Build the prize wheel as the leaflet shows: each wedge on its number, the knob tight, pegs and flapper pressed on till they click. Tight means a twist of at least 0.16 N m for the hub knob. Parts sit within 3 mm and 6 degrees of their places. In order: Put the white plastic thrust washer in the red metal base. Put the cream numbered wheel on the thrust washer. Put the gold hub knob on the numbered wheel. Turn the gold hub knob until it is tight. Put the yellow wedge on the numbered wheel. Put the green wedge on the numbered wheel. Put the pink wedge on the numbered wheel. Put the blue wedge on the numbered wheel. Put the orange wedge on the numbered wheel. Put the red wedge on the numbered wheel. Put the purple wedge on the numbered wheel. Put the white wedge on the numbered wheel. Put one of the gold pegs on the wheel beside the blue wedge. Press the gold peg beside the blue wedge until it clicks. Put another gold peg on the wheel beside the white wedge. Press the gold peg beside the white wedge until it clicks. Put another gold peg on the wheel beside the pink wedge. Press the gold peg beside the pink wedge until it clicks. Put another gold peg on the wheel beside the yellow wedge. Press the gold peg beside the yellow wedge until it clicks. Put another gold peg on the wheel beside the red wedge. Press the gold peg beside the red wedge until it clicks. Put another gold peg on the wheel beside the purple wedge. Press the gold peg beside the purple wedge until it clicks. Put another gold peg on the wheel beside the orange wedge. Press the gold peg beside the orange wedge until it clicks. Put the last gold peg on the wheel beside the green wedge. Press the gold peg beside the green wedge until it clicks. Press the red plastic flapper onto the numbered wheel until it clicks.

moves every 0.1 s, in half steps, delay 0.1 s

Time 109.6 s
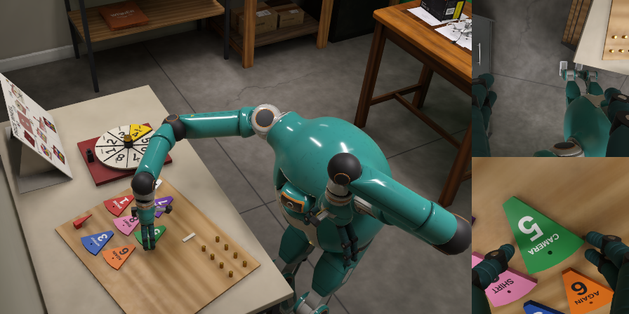C541 R440845545499600497518497402085t500448645i512550647m488550647e459790619 L567750466499600500439499579126t500575645i512426647m488426647e631728452

R500518500
hold
R500514502t500502501
Ri500501500
hold
Rt500507501i500496500m500496500
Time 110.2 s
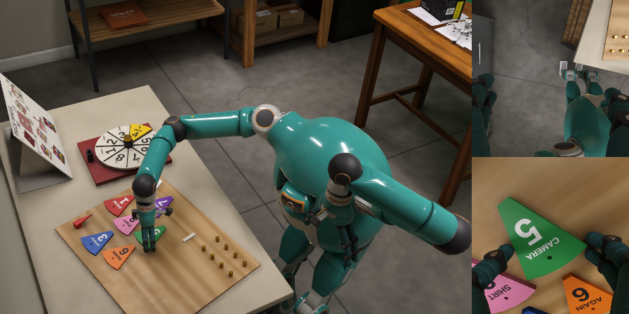C541 R440846544498600497518497402086t500447645i512550646m488550647e459790619 L567750466499600500439499579126t500575645i512426647m488426647e631728452

Rt500507500i500495500
hold
Ri500494500m500495500
hold
Ri500494501m500495500
Rt500502501i500494501m500495500
Rm500495500
Rm500495500
Ri500495500m500495500
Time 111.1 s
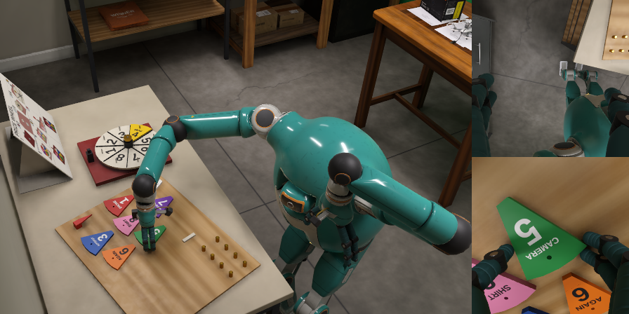C541 R440846544498600497518497402081t500447645i512546647m488543647e459790619 L568750466499600500439499579126t500575645i512426647m488426647e631728452

Ri500495500m500495500
Rm500499500
Ri500495500
Ri500495500m500501500
Ri500495500
Ri500495500
Ri500495500
hold
Rt500507500i500498500m500498500
Rt500510500i500496500m500495500
Rt500514500i500493500m500493499
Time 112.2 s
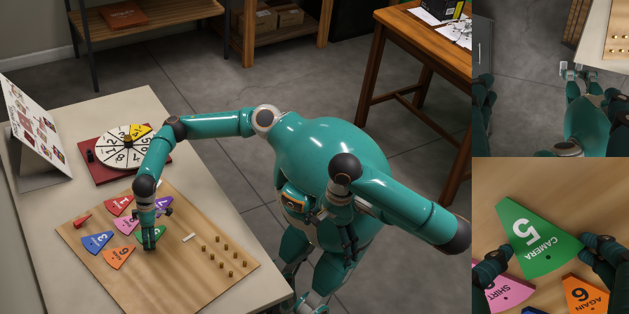C541 R440846544498600497518497402078t500447645i512543646m488541646e459790619 L568750466499600500439499579126t500575645i512426647m488426647e631728452

Ri500492500m500492499
Rt500513500i500491500m500491499
Rm500492500
Rt500513500
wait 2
R500502502i500493500
R500490502t500512501m500493500
R498462504500502500500t500510501i500494500
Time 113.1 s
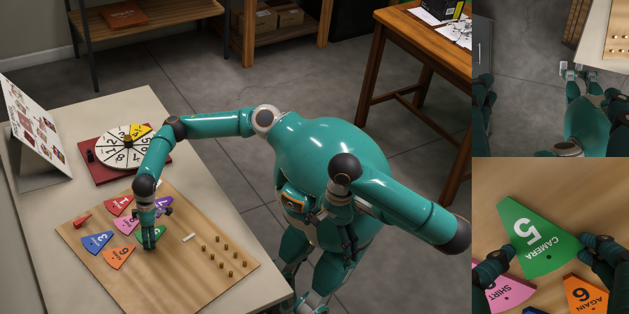C541 R440846545499600497518497402074t500451645i512541646m488541647e459790619 L567750466499600500439499579126t500575645i512426647m488426647e631728452

R499436512500508500500t500508500i500495500m500493499
R498432534498518500500t500507500
R493444558500530500500e503458556
R490462577500542500500
R491478585500554500500
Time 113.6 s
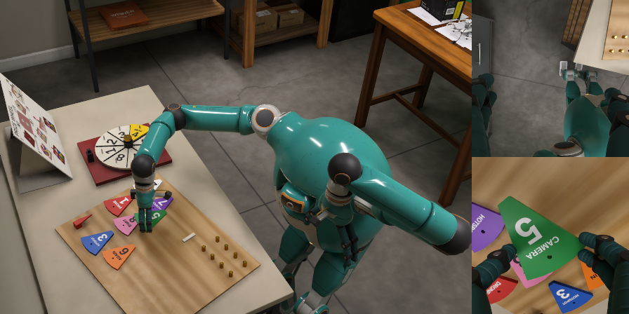C541 R439831554498600496501497400074t500450645i512541647m488541647e459783626 L567750466499600500439499579126t500575645i512426647m488426647e631728452

R491490589500566500500
R491498589500574500500
R491500591500576500500
R491500591500576498500
R491500589500576498500
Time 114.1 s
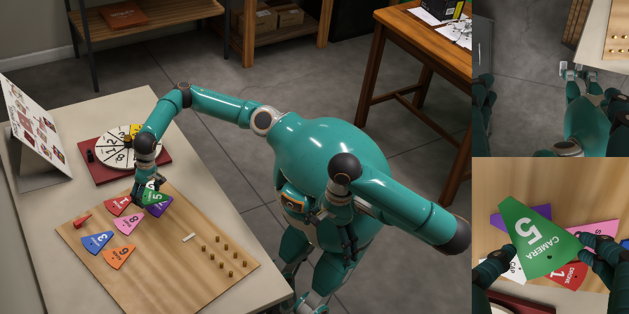C541 R437829580496600498435496424074t500450645i512541647m488541647e467772651 L567750466499600500439499579126t500575645i512426647m488426647e631728452

R491500589500576500500
R491500591500576500500
R491500589500578500500
R491500589500578500500
R491500589500576500500
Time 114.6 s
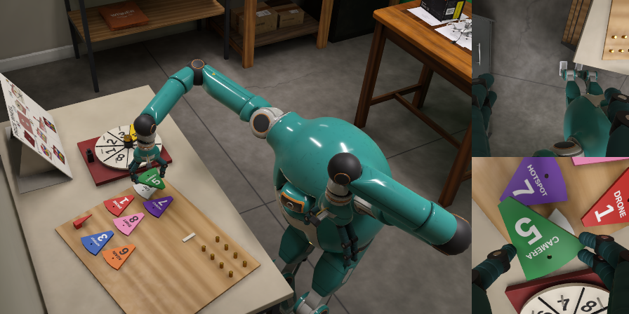C541 R434829604496600500401496486074t500450645i512541647m488541647e479756663 L567750466499600500439499579126t500575645i512426647m488426647e631728452

R491500591500576500500
R491500591500576500500
R491500591500576500500
R491500589500576500500e530462506
R491498591500578500500e526470507
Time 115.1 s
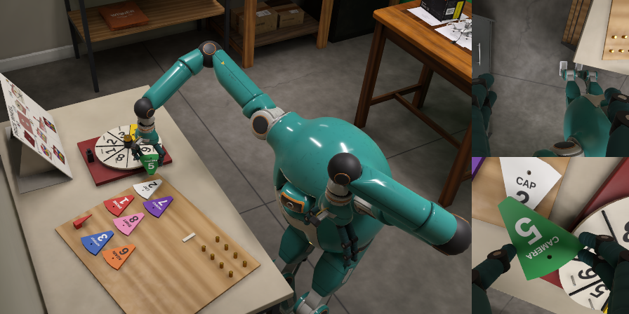C541 R432830626498600502413497549074t500450645i512541647m488541647e488743666 L567750466499600500439499579126t500575645i512426647m488426647e631728452

R491498591500576500500
R491500591500576500500
R491502589500576500500
R491500589500570500500
R491500589500564500500
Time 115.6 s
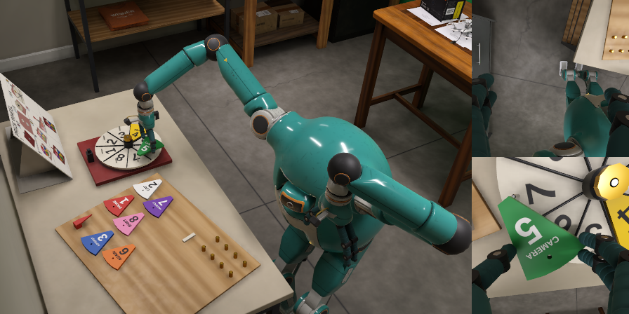C541 R429830653500600502472498596074t500450645i512541647m488541647e493736666 L567750466499600500439499579126t500575645i512426647m488426647e631728452

R493500583500554500500
R494502572500542500500
R495506550500528500500
R498510528500516500500
R499508510500508500500
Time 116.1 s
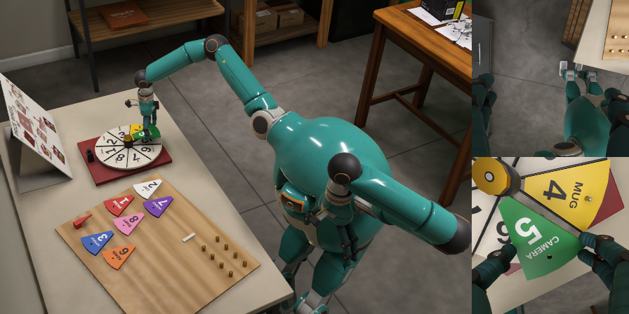C541 R427830669501600501506499600074t500450645i512541647m488541647e493737667 L567750466499600500439499579126t500575645i512426647m488426647e631728452

hold
R500500500
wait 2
R502506500
R504512498502498504500
R504518498
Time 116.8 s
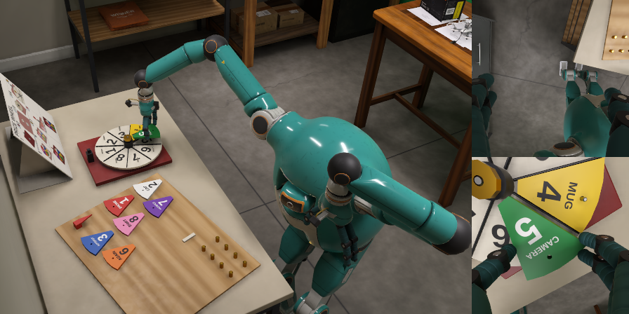C541 R427832669500600501508499600074t500450645i512541647m488541647e493737667 L567750466499600500439499579126t500575645i512426647m488426647e631728452

R502518500500498504500
R500518500
R500516500500500502500
hold
hold
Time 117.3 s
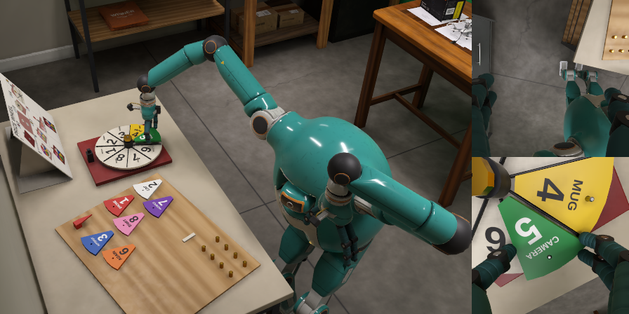C541 R428836669498600502507498600074t500450645i512541647m488541647e492738667 L567750466499600500439499579126t500575645i512426647m488426647e631728452

hold
Rt500504500i500497500m500496500
Rt500501500i500499500m500500501
Rt500498500i500502500m500502500
Rt500497500i500503500m500503500
Rt500496500i500504500m500504499
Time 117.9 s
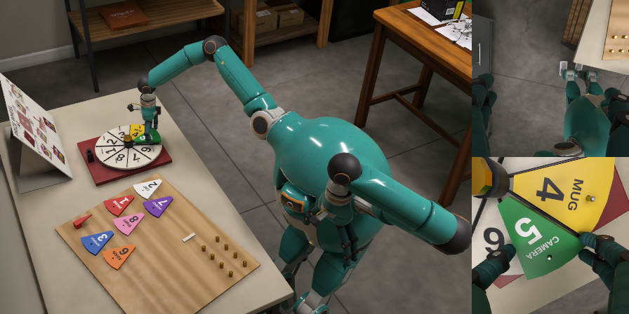C541 R428836669498600502507498600076t500449645i512542647m488542647e492738667 L567750466499600500439499579126t500575645i512426647m488426647e631728452

Rt500496500i500508500m500508500
Rt500500501
Rt500502500
Ri500502500
hold
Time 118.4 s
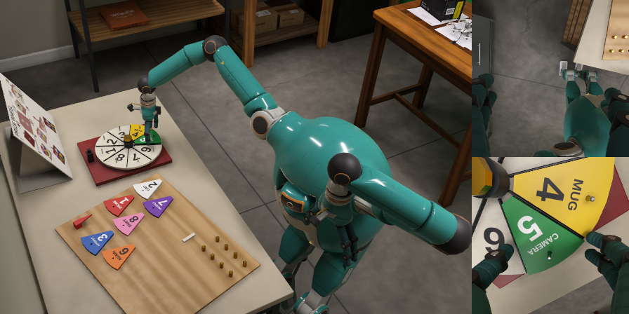C541 R428836669497600502507498600085t500448645i512551647m488551647e492738667 L567750466499600500439499579126t500575645i512426647m488426647e631728452

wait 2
R500490500
R500478496
R499466478500496500500
R497464454500486500500
R494476422500468500500
R492492398500448500500
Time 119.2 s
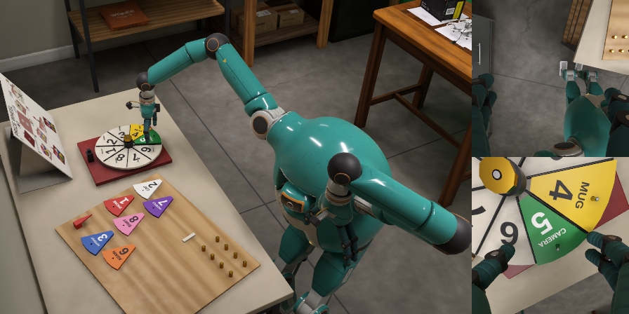C541 R427830664497600502503498600085t500448645i512551647m488551647e494735666 L567750466499600500439499579126t500575645i512426647m488426647e631728452

R492500388500424500500
R492500388500406498500
R492500388500398498500
R492502386500396500500
R492502386500396500500
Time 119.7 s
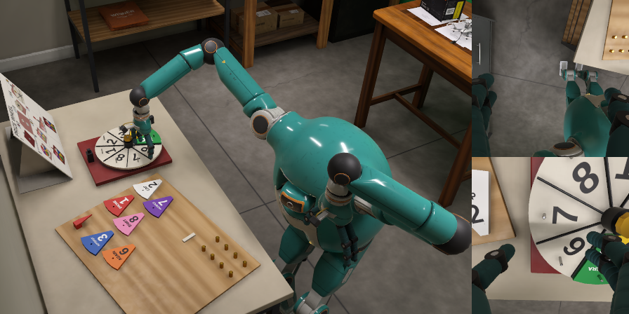C541 R425829635497600500436498576086t500448645i512551647m488551647e489741666 L567750466499600500439499579126t500575645i512426647m488426647e631728452

R492500386500394500500
R490500388500394500500
R492502388502394500500
R492502388502394498500e441576443
R492502386502394498500e444566431
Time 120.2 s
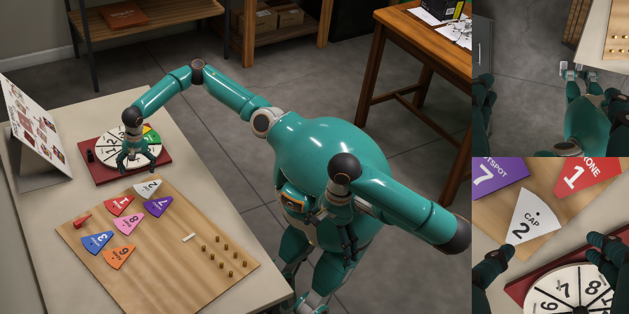C541 R423829605497600498401497488086t500448645i512551647m488551647e475762661 L567750466499600500439499579126t500575645i512426647m488426647e631728452

R492500386502396500500e447562421
R494502386502396500500e453556412
R492502388502394500500e459544404
R492504390502396500500e466532400
R495522406502408500500
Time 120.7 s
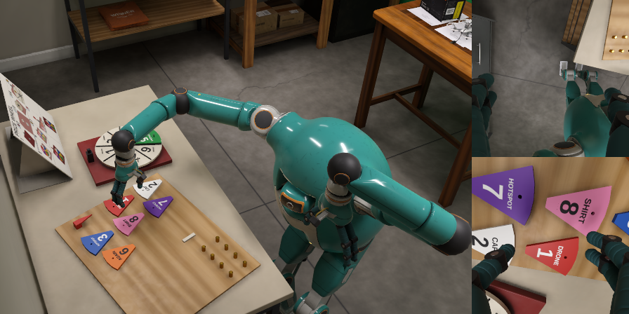C541 R421829575499600498455498411086t500448645i512551647m488551647e462777639 L567750466499600500439499579126t500575645i512426647m488426647e631728452

R496532426502422500500
R498536460502444500500
R499526486500466500500
R500516500500484500500
R500506500
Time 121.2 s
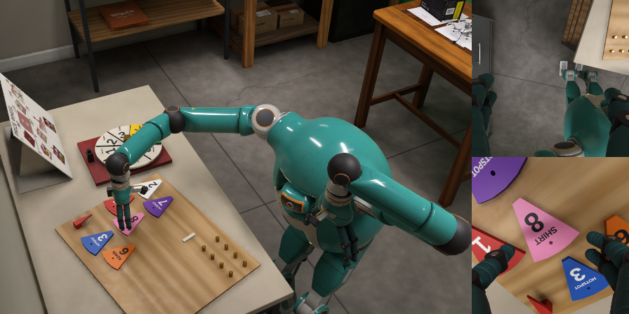C541 R420836559500600500518500402086t500448645i512551647m488551647e458784623 L567750466499600500439499579126t500575645i512426647m488426647e631728452

hold
hold
R500506502498502500500
R498512502496502500500
R498524502496500502500
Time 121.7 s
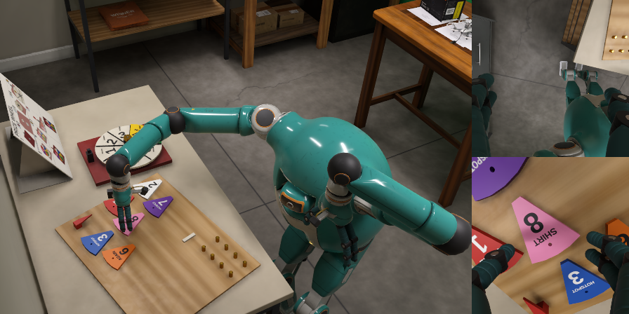C541 R420838559500600499518499402086t500448645i512551647m488551647e458784624 L567750466499600500439499579126t500575645i512426647m488426647e631728452

R498534500496500502500
R500538500
R500536500498500500500
R500528500
R500518500
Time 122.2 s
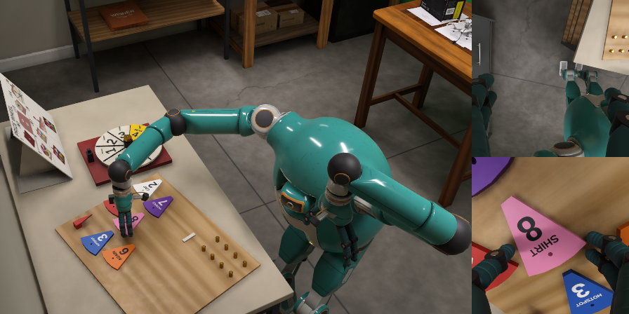C541 R420845559499600497518497402086t500448645i512551647m488551647e459788625 L567750466499600500439499579126t500575645i512426647m488426647e631728452

R500514500
hold
Rt500501501
Rt500502501
Rt500506501i500496500m500497500
Rt500506500i500495500m500496500
hold
Ri500495500m500496500
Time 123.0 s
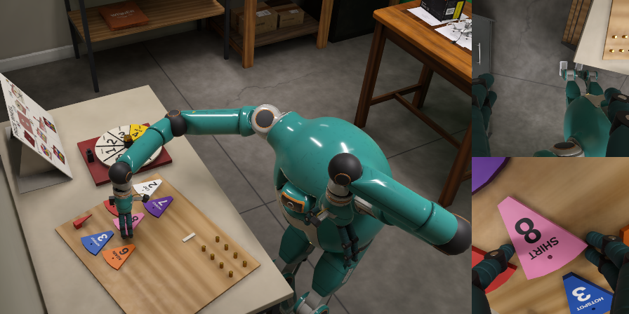C541 R420846558498600497518497402084t500448645i512548646m488549647e459788624 L568750466499600500439499579126t500575645i512426647m488426647e631728452

Ri500494500m500495500
hold
Rt500501500i500494500m500495500
Ri500494500m500495500
Rm500495500
Rt500502501i500494501m500495500
Ri500494501m500495500
Rm500495500
Rm500495500
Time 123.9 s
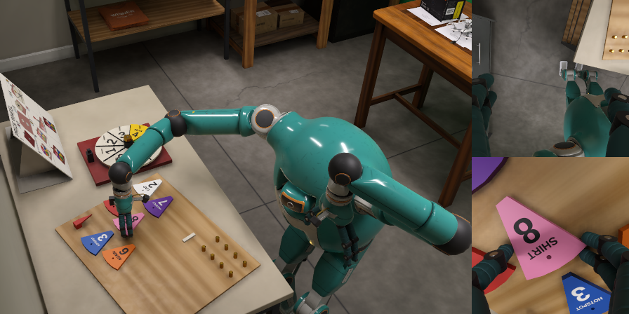C541 R420846558498600497518497402080t500447645i512545646m488543646e459788624 L568750466499600500439499579126t500575645i512426647m488426647e631728452

Rm500495500
Rm500495500
Rm500500501
Rt500507500i500498500m500499500
Rt500511500i500495500m500496500
Rt500514500i500492500m500493499
R500514502m500492499
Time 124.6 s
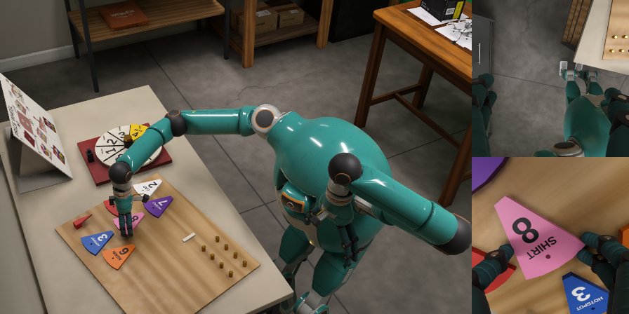C541 R420846558498600497518497402076t500449645i512544646m488540647e459788625 L568750466499600500439499579126t500575645i512426647m488426647e631728452

Ri500491500m500491499
Rt500512500m500491499
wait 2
R500500502i500493500
R500482502t500511501m500492500
R497450510500498500500t500509501m500493500
R493424524500496500500t500508501i500495500m500493500
R487426557500490500500t500507500m500492499
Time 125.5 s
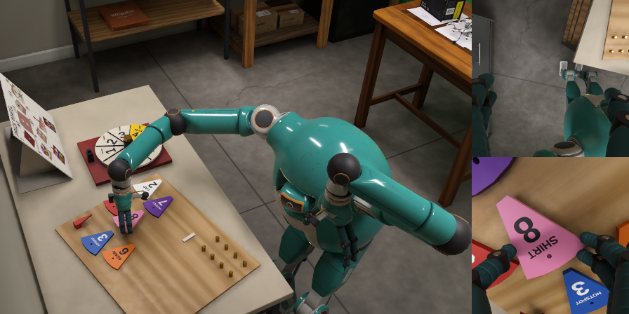C541 R419841559499600497519497402074t500450645i512543646m488540647e459786625 L567750466499600500439499579126t500575645i512426647m488426647e631728452

R481446585500484500500e512456563
R476470604500480500500e518460571
R474488610500478500500
R472494612500478500500
R474500612502478498500
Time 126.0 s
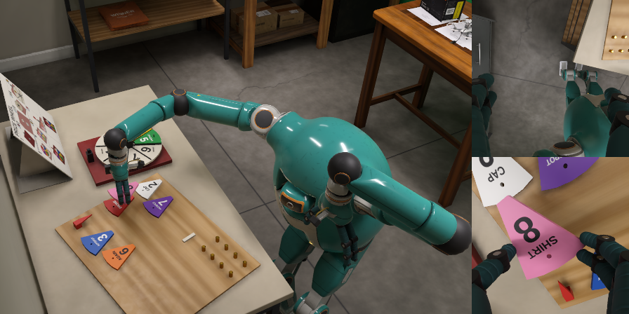C541 R414829582498600496533497406074t500450645i512542647m488540647e463776641 L567750466499600500439499579126t500575645i512426647m488426647e631728452

R472500612502478500500
R472502612500478500500
R474500612500478500500
R474500610500478500500
R476500604502478500500
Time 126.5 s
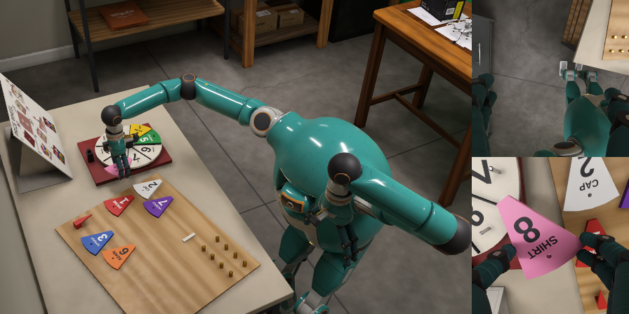C541 R406829615499600496553497415074t500450645i512542647m488540647e471768657 L567750466499600500439499579126t500575645i512426647m488426647e631728452

R479502591502480500500
R485506563502486500500
R490510537500492502500
R495508514500496502500
hold
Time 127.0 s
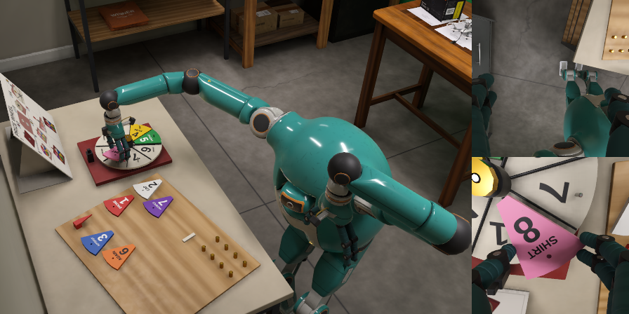C541 R402830632499600496564498423074t500450645i512542647m488540647e473767659 L567750466499600500439499579126t500575645i512426647m488426647e631728452

R500500500
hold
hold
R502506498500498498500
R502512496
R502516498502498498500
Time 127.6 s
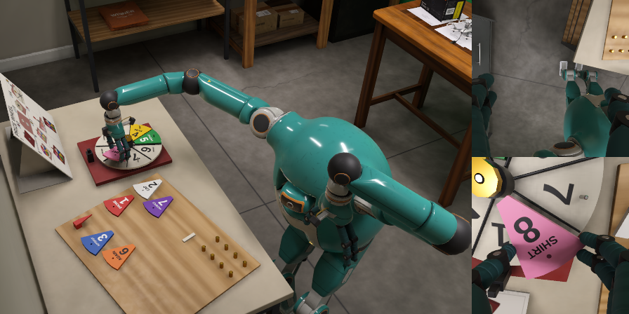C541 R402831632500600497565498424074t500450645i512542647m488540647e473768659 L567750466499600500439499579126t500575645i512426647m488426647e631728452

R500518500502498498500
R500518500
R500518498500500498500
R500516500
R500514500
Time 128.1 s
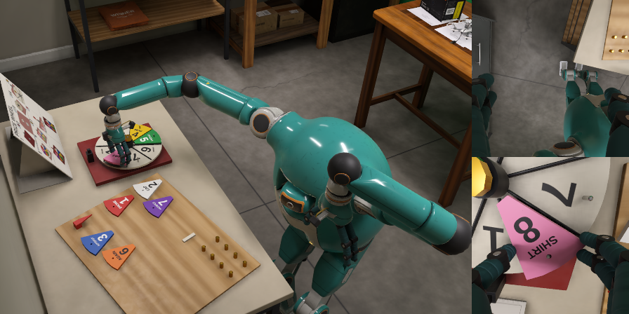C541 R402836632501600497565497424074t500450645i512542647m488540647e472771658 L567750466499600500439499579126t500575645i512426647m488426647e631728452

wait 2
R500500500
hold
Rt500506500i500497500m500495500
Rt500502500i500499500m500498500
Rt500499500i500501500m500501500
Rt500498500i500502500m500502500
Rt500497500i500504500m500503500
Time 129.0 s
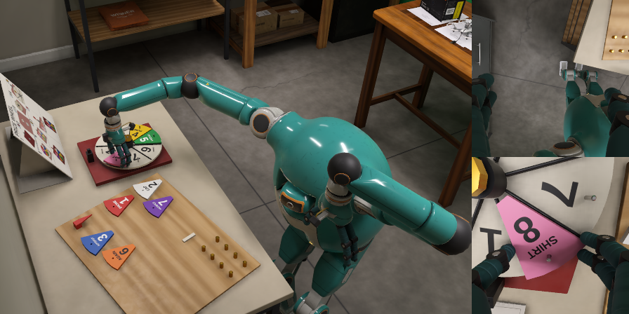C541 R402837632501600497565497424077t500448645i512544647m488541647e472771658 L567750466499600500439499579126t500575645i512426647m488426647e631728452

Rt500496500i500505500m500504500
Rt500498500i500506500m500509500
Rt500501500
hold
Rt500502500
